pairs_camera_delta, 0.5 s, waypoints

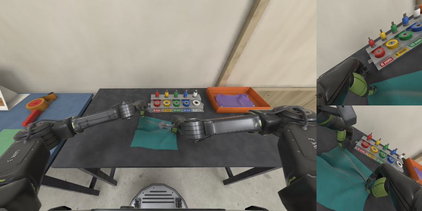R 78 135 565, -15 68 71, 5 -72 70, 0, tips 15 40 123, 16 56 124, 7 45 62, -10 43 56, -22 42 51. L -88 48 686, 17 56 81, -7 83 -56, 23, tips 15 -18 125, 15 -69 126, 6 -44 74, -10 -41 66, -22 -39 59. Base. Head 0 46. Camera 1397, 0 -70 -72

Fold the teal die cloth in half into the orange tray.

R: position x=+0 y=+0 z=+1 rotation rx=-0.1 ry=+0.0 rz=+0.0 grip=+1 thumb thumb_x=+0 thumb_y=+6 thumb_z=-2 index index_x=+1 index_y=-5 index_z=-1 middle middle_x=+0 middle_y=+0 middle_z=+1 ring ring_x=+0 ring_y=+0 ring_z=+0 little little_x=+0 little_y=+0 little_z=+0 | L: position x=-1 y=+2 z=+6 rotation rx=+0.5 ry=-0.2 rz=+0.0 grip=-23 thumb thumb_x=-1 thumb_y=-14 thumb_z=-2 index index_x=+0 index_y=+0 index_z=+0 middle middle_x=-1 middle_y=+0 middle_z=+0 ring ring_x=+0 ring_y=+1 ring_z=-1 little little_x=+0 little_y=+0 little_z=+0 | base forward=+0 left=+0 turn_left=+0.0
